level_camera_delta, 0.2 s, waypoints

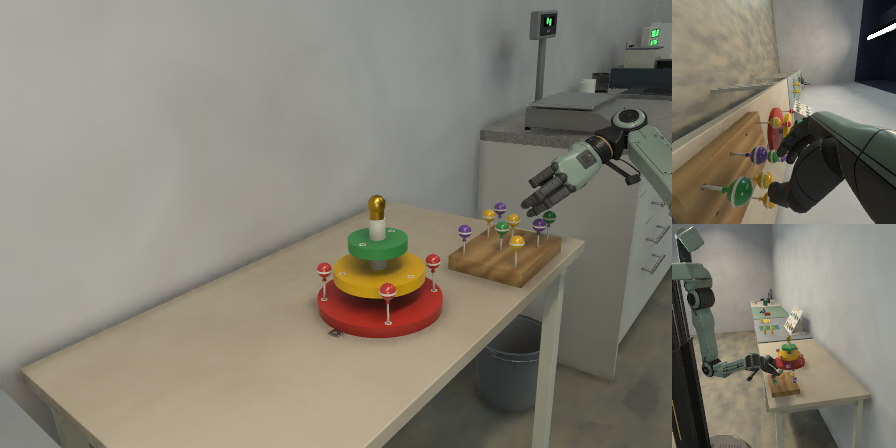R 422 415 1177, -67 67 32, -53 -13 -84, 40, tips 19 27 148, 31 86 150, 8 86 149, -13 48 80. Camera 547, -2 35 94, 100 6 0

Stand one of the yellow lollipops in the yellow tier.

R504503503500499500499t500500500i500500500r500500500
